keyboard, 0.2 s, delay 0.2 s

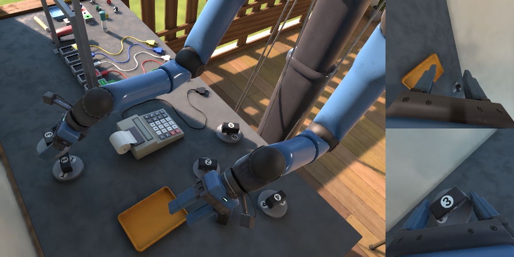R -348 695 479, -70 71 -9, -3 11 99, 89. L 34 630 256, -76 58 -28, -62 -78 7, 60. Base. Camera 1678, 7 78 63, 100 -9 0

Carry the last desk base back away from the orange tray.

R> a17 f19 w49 i1 e6 x10
